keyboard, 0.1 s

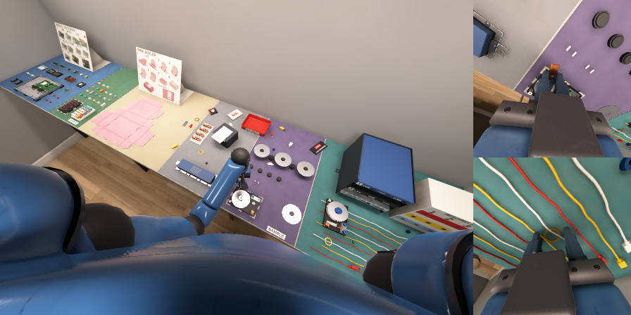R 758 809 -37, 0 100 0, 87 0 50, 46. L 15 749 331, 0 100 1, 100 0 3, 15. Base. Camera 821, 0 85 53, 100 0 0

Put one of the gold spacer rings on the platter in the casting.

R> x22 L> d9 s14 e4 x7
